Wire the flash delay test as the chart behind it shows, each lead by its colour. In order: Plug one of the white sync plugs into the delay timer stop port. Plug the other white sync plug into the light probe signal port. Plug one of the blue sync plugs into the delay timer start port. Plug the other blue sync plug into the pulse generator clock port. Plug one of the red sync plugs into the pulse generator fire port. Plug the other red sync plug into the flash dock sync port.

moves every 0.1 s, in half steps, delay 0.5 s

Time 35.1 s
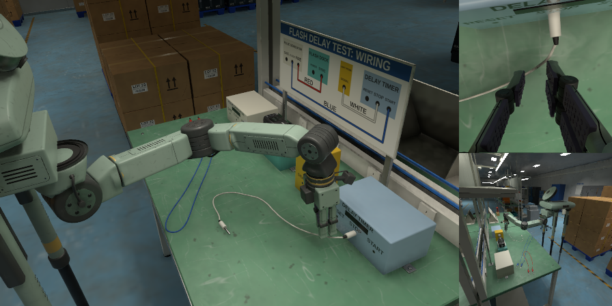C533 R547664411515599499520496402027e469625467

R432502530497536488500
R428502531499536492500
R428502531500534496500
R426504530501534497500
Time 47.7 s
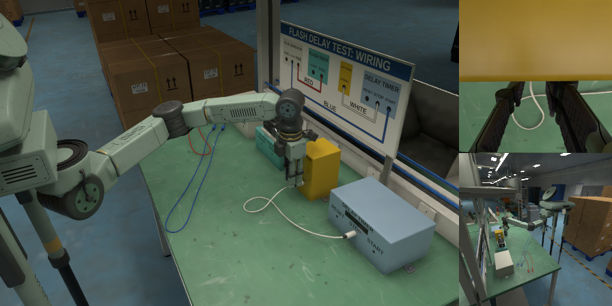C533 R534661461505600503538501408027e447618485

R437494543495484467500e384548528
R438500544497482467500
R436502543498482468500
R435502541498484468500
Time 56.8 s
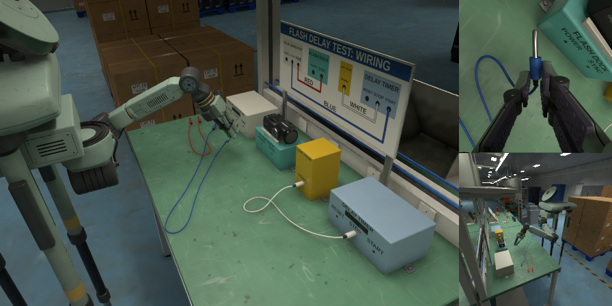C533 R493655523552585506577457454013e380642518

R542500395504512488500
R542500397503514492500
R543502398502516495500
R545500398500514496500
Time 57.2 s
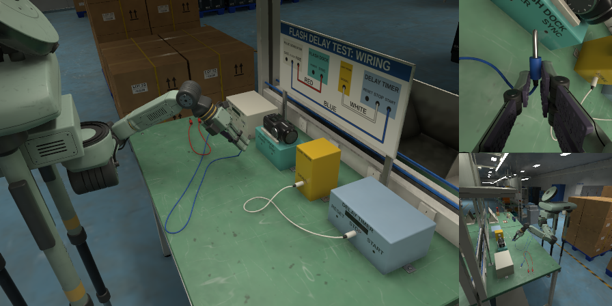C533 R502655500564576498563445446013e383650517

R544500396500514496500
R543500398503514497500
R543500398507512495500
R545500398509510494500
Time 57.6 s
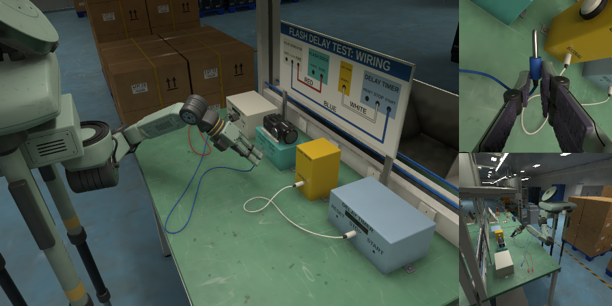C533 R512656474570571492552442438013e400652519

R545500398515508494500
R544500400519506494500
R541500404526502494500
R542500401531500496500
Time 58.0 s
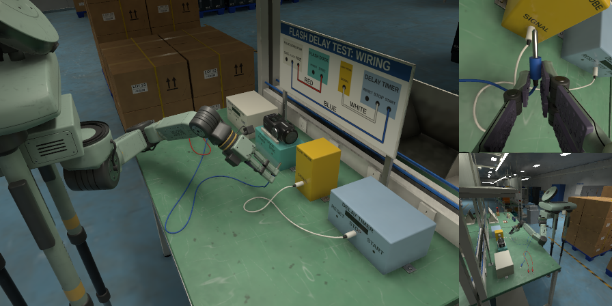C533 R520656455571569487545441432013e416650519

R543502403535498497500e635430407
R541504404535498497500e621432393
R538504407537498496500e605440382
R537508410537496496500e590422371
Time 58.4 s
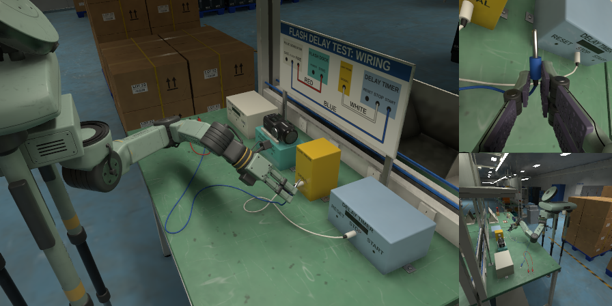C533 R530656432573568490538448424013e443643513

R532514420536498498500e568422375
R529512432532500500500e547428386
R524510447527500502500e532454407
R518508460519502503500e520480432
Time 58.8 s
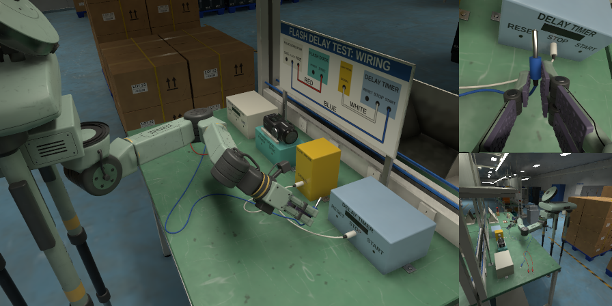C533 R540656411574566507538467413013e472629493

R509506479510502503500e509494468
hold
hold
R503502501498500505500
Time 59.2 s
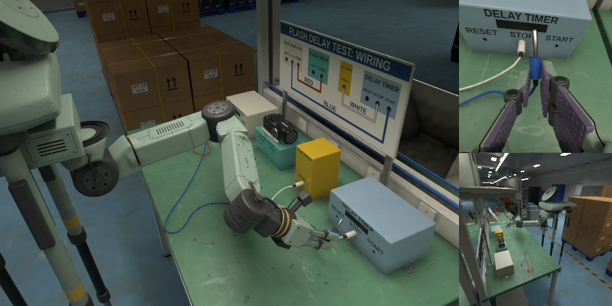C533 R547659393575560526539491408013e487613466

R507504501494500511500
R511506500491500521500
R510508498488502529500
R510510498487502531500
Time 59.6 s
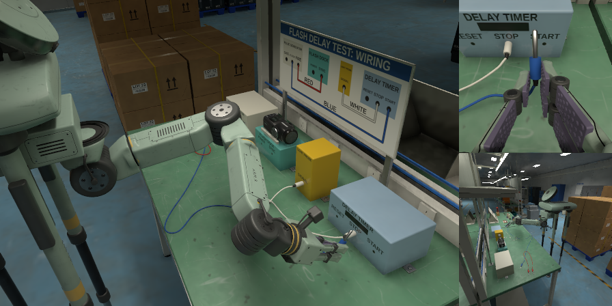C533 R549660387575559531538500408013e490611456

R513510499487500531500
R513510499487500531500
R512510497485502532500
R513510499487502531500
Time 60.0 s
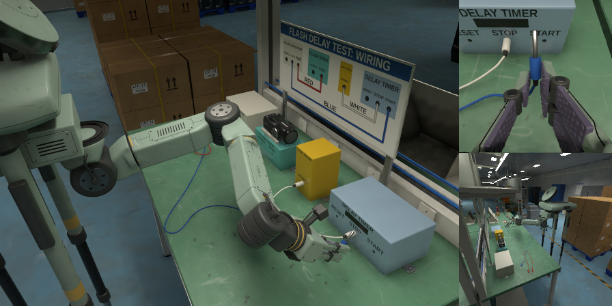C533 R551661387569566529538500408013e490612457

R513510499487500531500
R512512497487500531500
R510512498487502531500
R511512500487502531500
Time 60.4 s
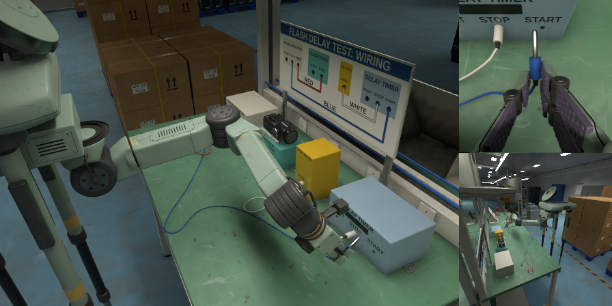C533 R553663387551583521538500407013e490615458

R513512499488500529500
R513508499492500523500
R509506501495500515500
R512502504
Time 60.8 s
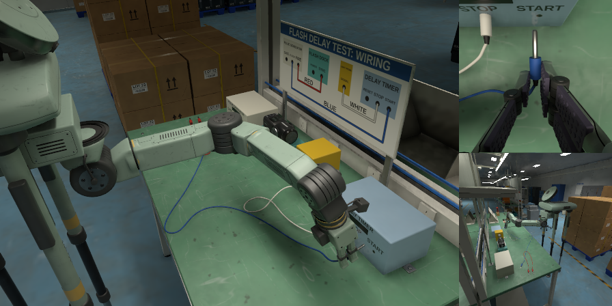C533 R556665386526596510537500407013e491619454

R516500508498500501500
R519500510
R518500508
R515500505
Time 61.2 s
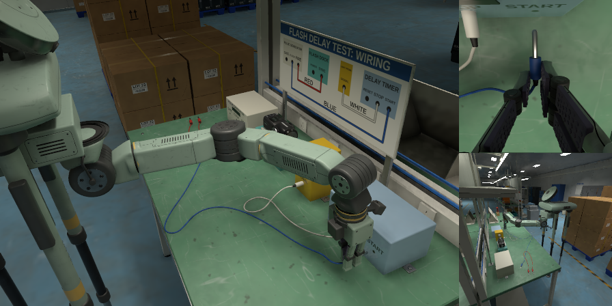C533 R559668386506600503536500407013e493621448

R512500504
R513500506
R516500507
R518498508
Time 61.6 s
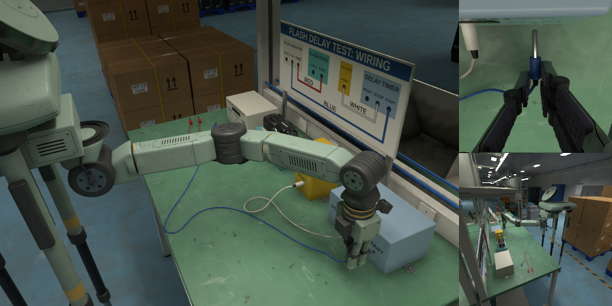C533 R562668388504600501537500407013e493621447

R523500510
R523500510
R523500510
R524500512
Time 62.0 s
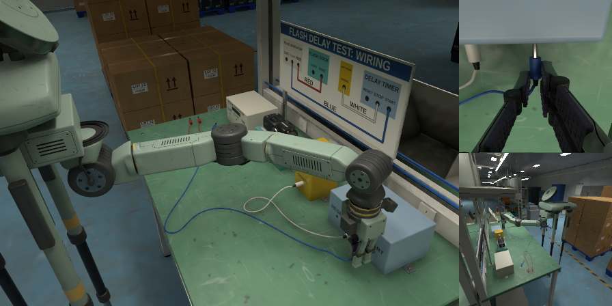C533 R565668389504600501536500407013e493620444

R522498511
R514498507
R508498503
R503498501
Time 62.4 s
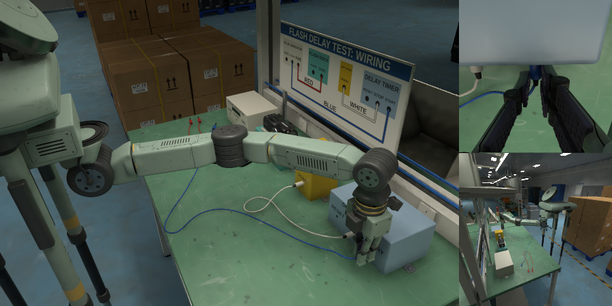C533 R567668390503600501536500407013e494620442

R496498500
R495498498
hold
hold
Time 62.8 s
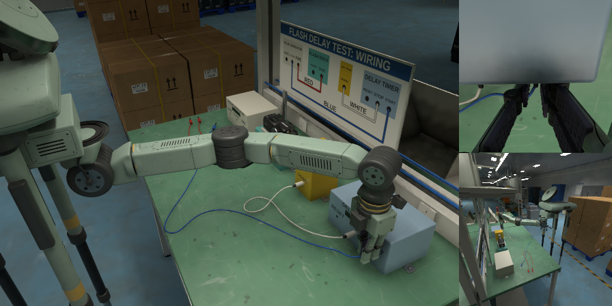C533 R570668391503600501536500407013e494619440

R503498503
R511498506
hold
hold
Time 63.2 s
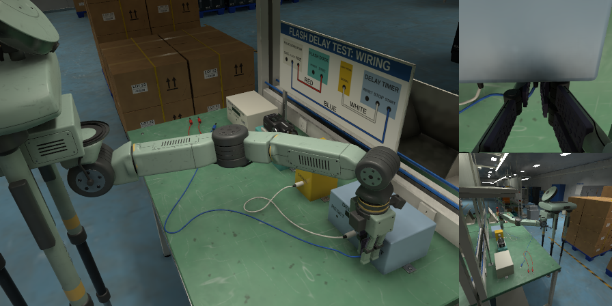C533 R570668391505600501537499407013e494620442

R505498502
R500498500
R497498499501500497500
hold
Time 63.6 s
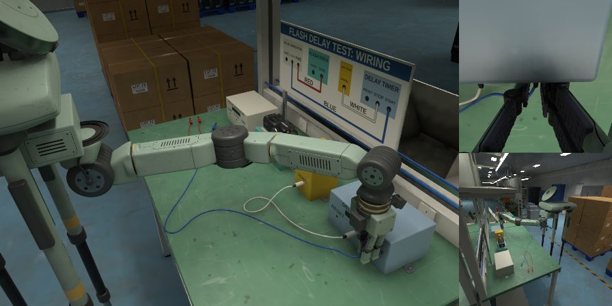C533 R570668391503600501536500407013e494619440

hold
R500498500500500500514
hold
hold
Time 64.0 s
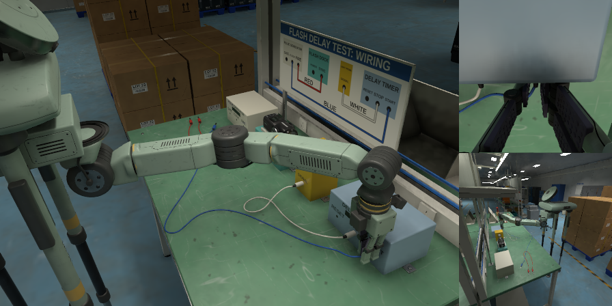C533 R570668391504600501536500407013e494619441

hold
hold
hold
hold
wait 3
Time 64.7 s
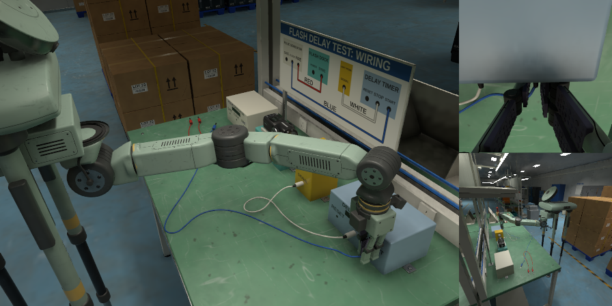C533 R570668391504600501536500407013e494619441

R497496499
R495490498
R488478496
R479466496
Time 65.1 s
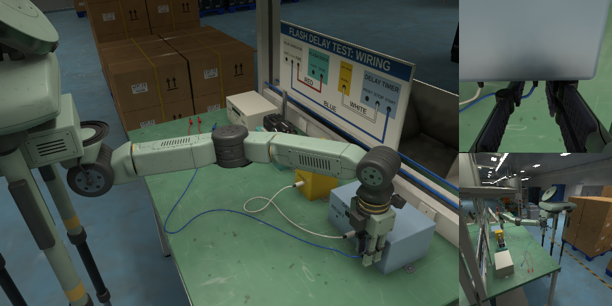C533 R570668391504600501536500407027e494619441

R469458498499496496500
R458454504498492490500
R448452515498490484500
R439456525499486477500e474494595
R440470533496484474500
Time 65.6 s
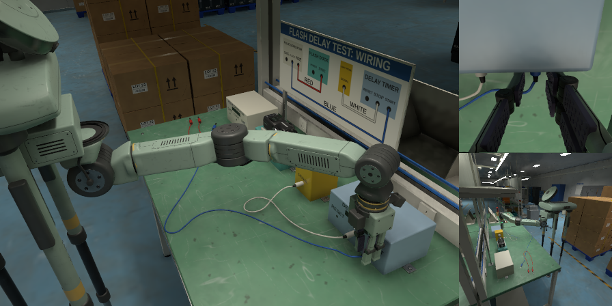C533 R569665390504600502536500407027e494618442

R446484537490486474500
R454494540482488477500
R461498542477488479500
R463502543473488481500
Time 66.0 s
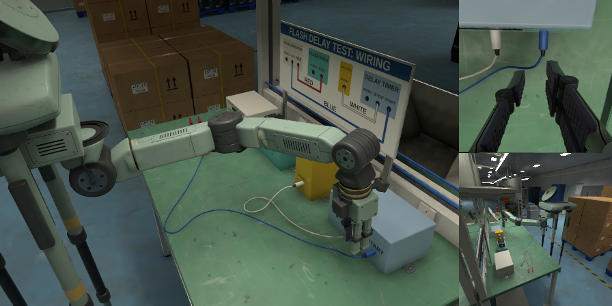C533 R560655391513599501541496409027e491614455

R462504545473490481500
R463504547473490481500
R463502547473490481500
R463502547473488481500
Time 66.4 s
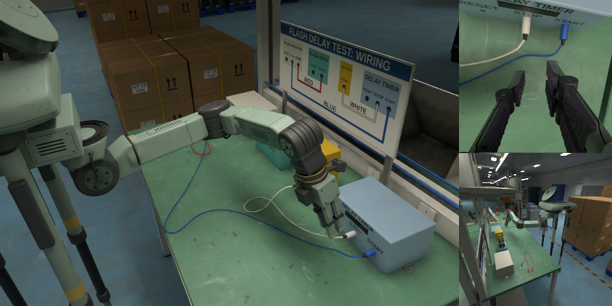C533 R547651399533594496548480415027e483617477

R464504549473488481500
R469504545475490480500
R472504542477490479500
R477504533480490482500
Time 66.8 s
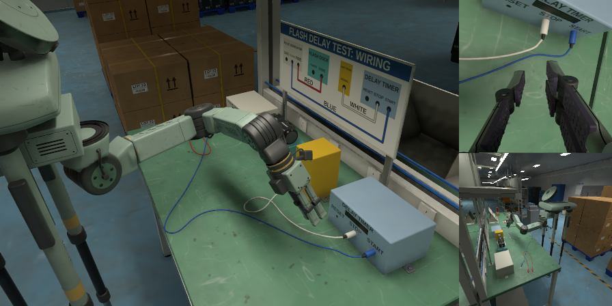C533 R539651409548585481550455426027e468628496

R485504521486492486500
R493502509492494490500
R499500503
hold
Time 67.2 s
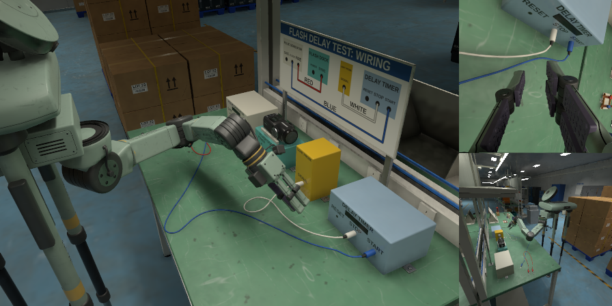C533 R531652420563572469547434441027e449644509

R500500500500500500500
hold
B499502500
B498508500
